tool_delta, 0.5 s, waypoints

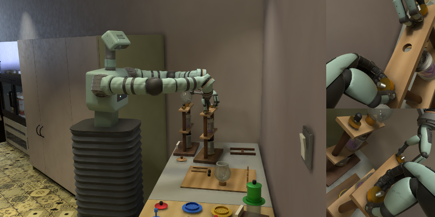R 226 400 1881, 0 100 0, 21 0 98, 29, tips 13 17 104, 18 56 105, 3 60 105. L 284 397 2037, 0 100 0, -69 0 73, 20, tips 15 -21 105, 18 -55 105, 2 -53 105. Base. Camera 697, -1 20 98, 100 3 0

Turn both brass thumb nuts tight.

R499498501500500500508t500498501i500508500m500505500 L500499499500500472503t500502500i500498500m500499500 B500500500
